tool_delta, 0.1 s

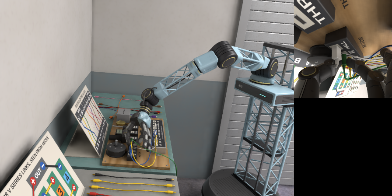R -24 717 1353, -31 73 -61, 87 -4 -49, 6, tips 0 -14 175, 30 94 176, 0 16 178, -30 94 176. Base. Camera 1612, 3 32 95, 100 -8 0

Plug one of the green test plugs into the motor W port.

R507499506500500500494t500522489i500501500m500465481r500500500 B500500500
